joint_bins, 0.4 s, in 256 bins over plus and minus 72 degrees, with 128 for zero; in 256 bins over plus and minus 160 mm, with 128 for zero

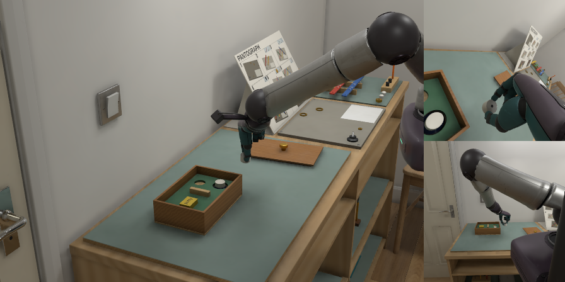R joints -61 65 -56 97 5 39 92, 550 52 119, 5 -15 -99, 35 -92 15, 12, tips 15 28 124, 15 66 125, 7 45 63, -10 43 56, -22 42 50. Torso joints 798. Base. Camera 266 1434 768, 24 -88 -40, -97 -26 -2

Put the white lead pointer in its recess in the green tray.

139 142 129 87 128 153 134 0 128 128 128 128 128 128 128 128 128 128 128 128 128 128 128 128 128 128 128
